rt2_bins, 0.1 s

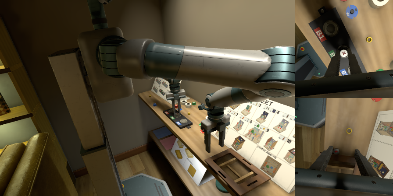R 450 -249 52, 0 0 -100, 100 7 0, 70. L 445 157 47, 0 -1 -100, 97 -26 0, 23. Base. Camera 21 -786 652, 21 89 -41, 95 -29 -14

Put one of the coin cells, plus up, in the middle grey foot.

0 128 128 128 128 128 128 115 128 128 126 128 128 128 229 128 128 128
